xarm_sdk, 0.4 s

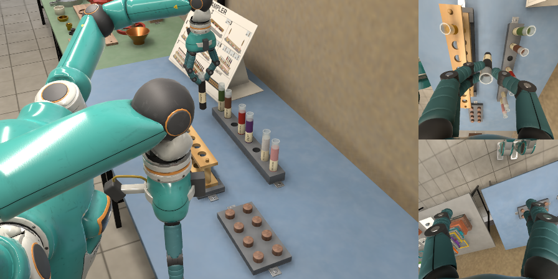R 328 -293 344, 0 0 -100, 0 100 0, 126, tips 0 -75 146, 12 74 147, -12 74 147. L 439 472 210, 1 0 -100, 96 29 1, 12, tips 0 14 145, 12 -14 146, -12 -16 146. Base. Camera 336 -743 856, 8 81 -58, 99 -11 -1
right.set_servo_cartesian([327.8, -293.0, 343.7, 179.9, 0.0, -180.0])
right.set_gripper_position(850)
right.move_thumb(0.0, -74.9, 145.6)
right.move_index(11.5, 73.6, 146.7)
right.move_middle(-11.5, 73.6, 146.7)
left.set_servo_cartesian([438.7, 472.2, 209.7, 179.4, 0.2, 107.1])
left.set_gripper_position(79)
left.move_thumb(0.0, 13.8, 144.9)
left.move_index(11.5, -13.6, 146.4)
left.move_middle(-11.5, -16.2, 146.1)
base.move(0.0, 0.0, 0.0)

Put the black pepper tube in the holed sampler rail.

right.set_servo_cartesian([327.7, -293.0, 343.8, 179.9, 0.0, -180.0])
left.set_servo_cartesian([358.5, 471.2, 231.7, 179.8, 0.3, 107.1])
left.set_gripper_position(0)
left.move_thumb(0.0, 2.5, 139.9)
left.move_index(11.5, -3.1, 142.6)
left.move_middle(-11.5, -6.7, 142.4)
base.move(0.0, 0.1, 0.0)
